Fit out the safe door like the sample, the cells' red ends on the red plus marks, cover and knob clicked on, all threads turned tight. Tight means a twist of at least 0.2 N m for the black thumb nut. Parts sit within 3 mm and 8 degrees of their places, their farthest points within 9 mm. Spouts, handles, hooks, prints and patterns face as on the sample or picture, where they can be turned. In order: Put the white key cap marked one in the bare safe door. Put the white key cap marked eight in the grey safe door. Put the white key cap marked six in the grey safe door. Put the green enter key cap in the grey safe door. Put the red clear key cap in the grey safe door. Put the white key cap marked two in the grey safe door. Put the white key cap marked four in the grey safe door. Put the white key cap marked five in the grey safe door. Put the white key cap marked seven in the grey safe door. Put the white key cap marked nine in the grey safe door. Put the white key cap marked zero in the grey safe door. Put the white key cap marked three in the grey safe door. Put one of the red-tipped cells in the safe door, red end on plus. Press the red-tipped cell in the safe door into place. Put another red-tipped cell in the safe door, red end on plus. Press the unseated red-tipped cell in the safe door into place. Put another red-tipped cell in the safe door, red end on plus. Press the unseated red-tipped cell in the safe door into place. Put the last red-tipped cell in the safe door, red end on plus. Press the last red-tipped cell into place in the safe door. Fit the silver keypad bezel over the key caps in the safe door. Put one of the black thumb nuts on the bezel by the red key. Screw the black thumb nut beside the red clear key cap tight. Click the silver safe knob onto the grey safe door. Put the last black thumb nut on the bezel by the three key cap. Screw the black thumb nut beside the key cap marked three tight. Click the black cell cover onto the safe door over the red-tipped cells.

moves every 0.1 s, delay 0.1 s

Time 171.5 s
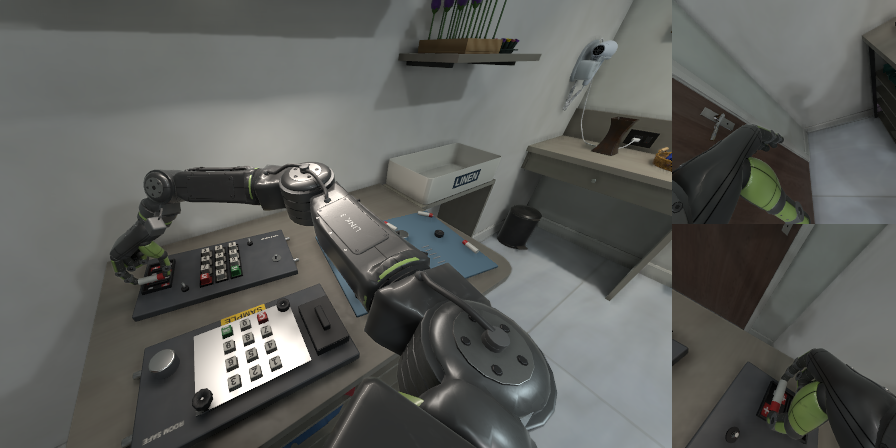C535 R396608343500600499408500461030t515516625i515576626m506545563r490543556l478542551e491554341 L363566188500600500581500441096t515512623i521394624m504394625r487393622l472396602e415562122 E446535

R501505501
hold
hold
hold
R502499500
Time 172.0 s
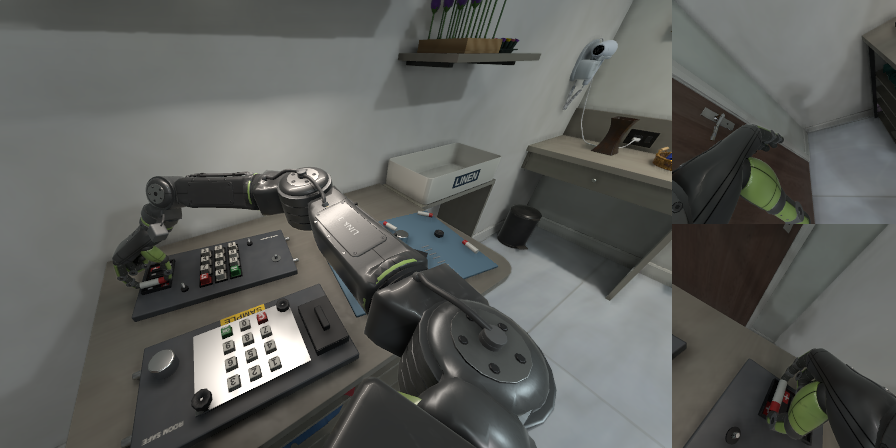C535 R395610343500600499408500461030t515516625i515576626m506545563r490543556l478542551e490556341 L362566188500600500581500441096t515512623i521394624m504394625r487393622l472396602e414562122 E446535

hold
hold
R501499501501501500500
R502499501
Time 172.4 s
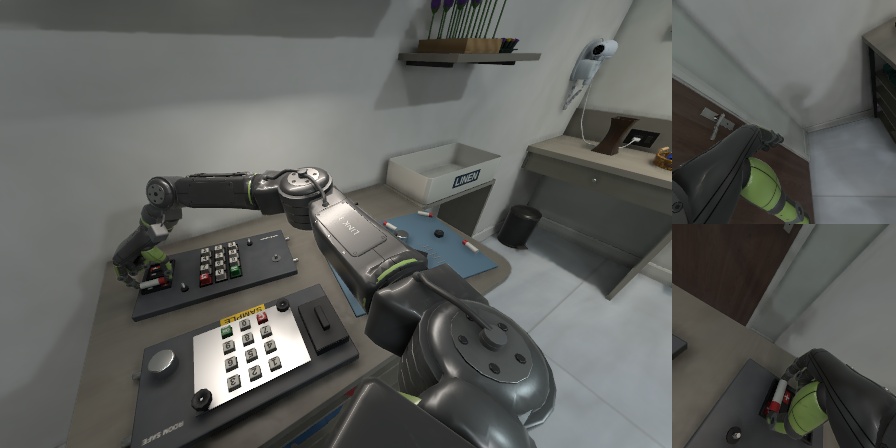C535 R395610343500600499408500461030t515516625i515576626m506545563r490543556l478542551e490556341 L362566188500600500581500441096t515512623i521394624m504394625r487393622l472396602e414562122 E446535

R502500501
R501502501
R501504500
R501503500
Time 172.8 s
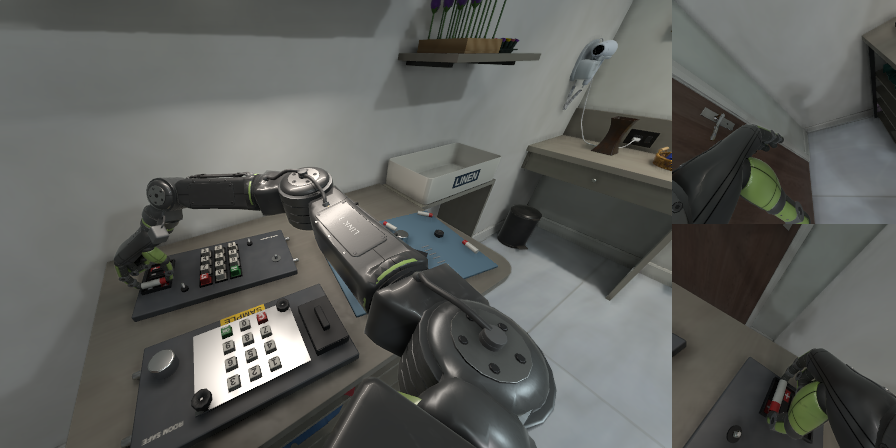C535 R395611344500600500408500462030t515516625i515576626m506545563r490543556l478542551e490556341 L362566188500600500581500441096t515512623i521394624m504394625r487393622l472396602e414562122 E446535

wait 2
Rt500505499i500495499
Rt501500500i500499500
Rt500498500i500502500
Rt500496500i500504500
Rt500495500i500506500m500499503r500499502l500499501
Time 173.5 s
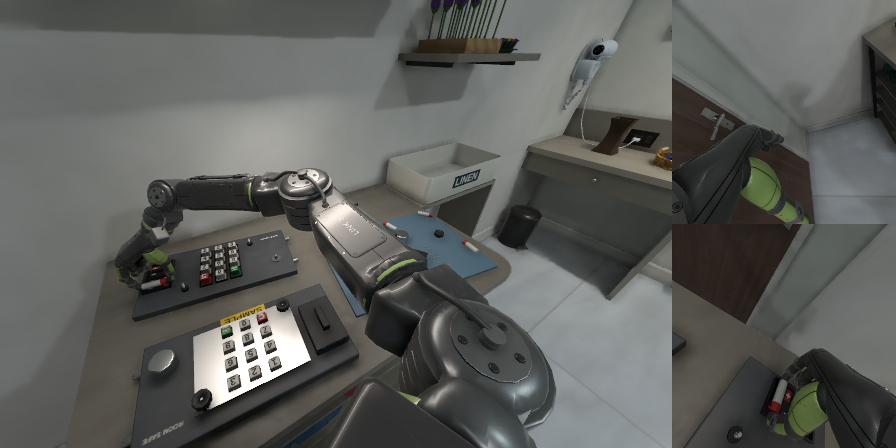C535 R395612344500600500408500462033t515514625i515578626m506545563r490543556l478542551e490557341 L362566188500600500581500441096t515512623i521394624m504394625r487393622l472396602e414562122 E446535

Rt500495500m500500506r501496503l500500503
Rt500498500i500502500m500500506r500499505l500499503
Rt500501500m500500506r500499503l501498505
R501496500m500499505r500501505
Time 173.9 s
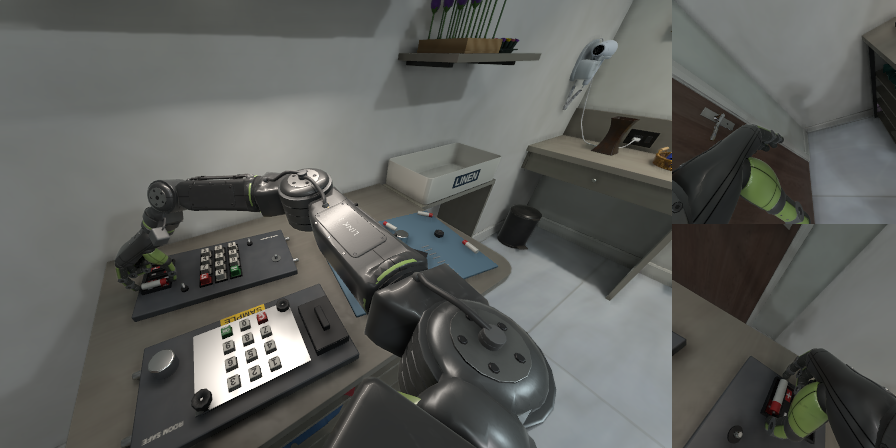C535 R395612344500600500408500462039t515509624i515583626m506544569r490541560l478541554e490557341 L362566188500600500581500441096t515512623i521394624m504394625r487393622l472396602e414562122 E446535

R501491500l500500503
R505488502m500500502r500501503l500500502
R512489505r500500502
R518493507l501500501
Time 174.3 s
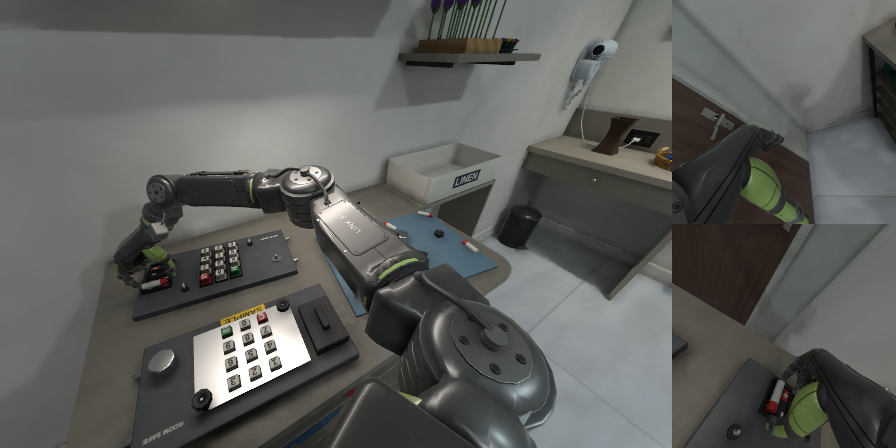C535 R396609344500600500407500462037t515511624i515583626m506543574r490541564l478539558e491556341 L362566188500600500581500441096t515512623i521394624m504394625r487393622l472396602e414562122 E446535

R521498508r500499501l501500501
R517503507499500500500r500499501
R509506503
R503508500
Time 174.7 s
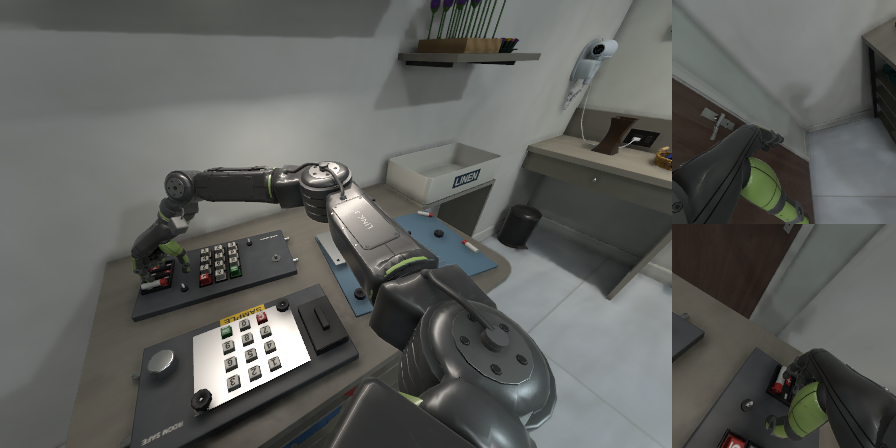C535 R403609347500600499407500462038t515511624i515583626m506544574r490540566l479539559e498555345 L362565188500600500581500441096t515512623i521394624m504394625r487393622l472396602e414562122 E446535

R501509500e499500499
R501511501e498501499
R502511501
R502512502
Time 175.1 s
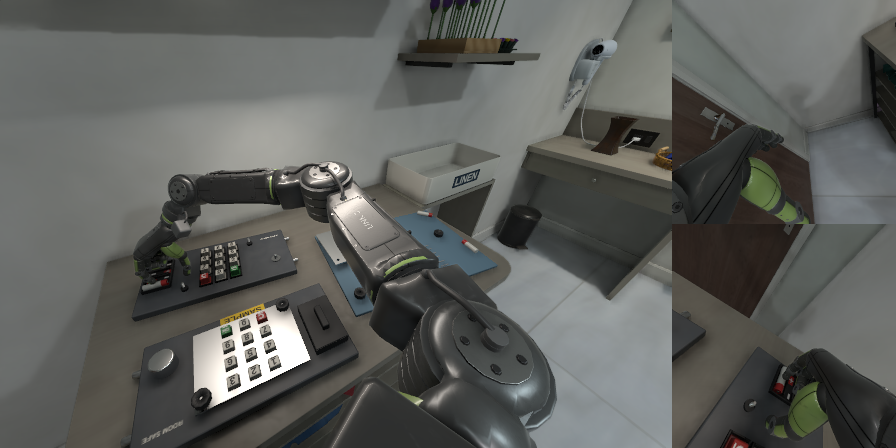C535 R403610347498600499408498462037t515511624i515581625m506544574r490540566l479539559e498555346 L362565188500600500581500441096t515512623i521394624m504394625r487393622l472396602e414562123 E446535

hold
hold
R502508502t500498500i499504500
R502504502
R501496502t500499500i499504500
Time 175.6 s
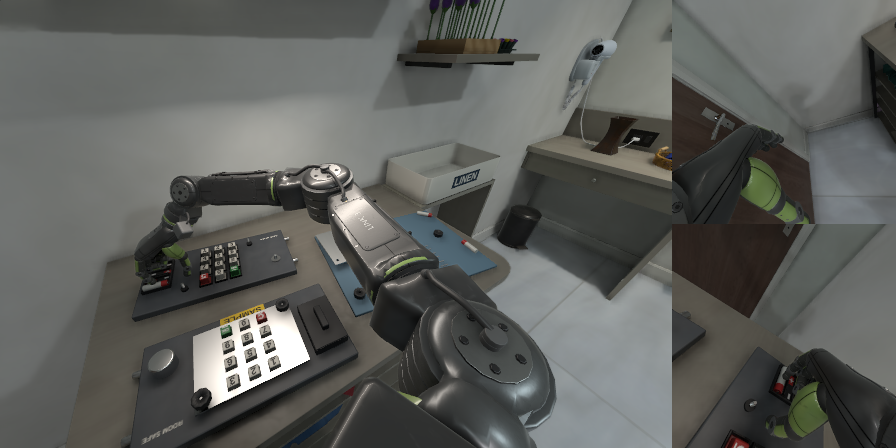C535 R403610347497600499408497462037t515511624i515582625m506544574r490540566l479539559e498556346 L362565188500600500581500441096t515512623i521394624m504394625r487393622l472396602e414562123 E446535

R502487502i500504500
R508481503501502499500i500501500
R518481507501505500500i501499500
R533487514500508500500i500498500
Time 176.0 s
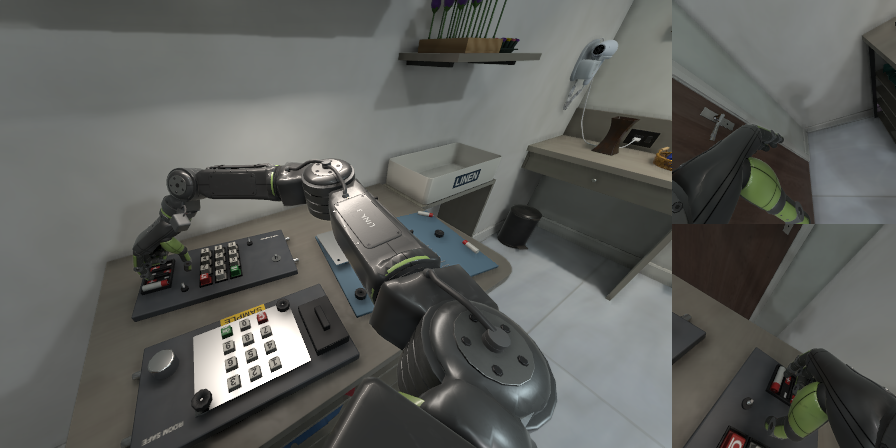C535 R405606347500600500407500463041t515509624i515586625m506544574r490540566l479539559e500553346 L362566188500600499581500441096t515512623i521394624m504394625r487393622l472396602e415562122 E446535

R547494520499511500500e549490512
R559499525499515500500
R566499528500517500500
R569499529500517500500
